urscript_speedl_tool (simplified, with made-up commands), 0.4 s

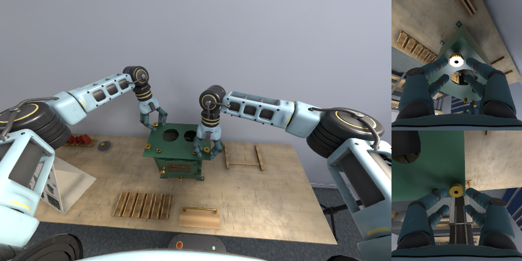R 43 475 288, -4 97 -26, 99 0 -16, 31, tips 19 -23 131, 19 24 132, -19 23 131, -19 -23 131. L -177 475 432, 17 97 -19, 75 0 67, 31, tips 19 24 131, 19 -23 131, -19 -23 131, -19 24 131. Base. Camera 782, 0 77 64, 100 0 0

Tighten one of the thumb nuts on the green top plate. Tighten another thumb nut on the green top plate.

right: speedl(in_tool([0.014, 0.030, -0.005, -0.52, 0.00, -1.99]), a=5)
right: rq_move(184)
right: set_thumb([0.000, 0.000, 0.000])
right: set_index([0.000, 0.000, 0.000])
right: set_middle([0.000, 0.000, 0.000])
right: set_ring([0.000, 0.000, 0.000])
left: speedl(in_tool([0.015, 0.033, -0.002, -0.55, 0.00, -1.98]), a=5)
left: rq_move(185)
left: set_thumb([0.000, 0.000, 0.000])
left: set_index([0.000, 0.000, 0.000])
left: set_middle([0.000, 0.000, 0.000])
left: set_ring([0.000, 0.000, 0.000])
set_base([0.000, 0.000, 0.000])
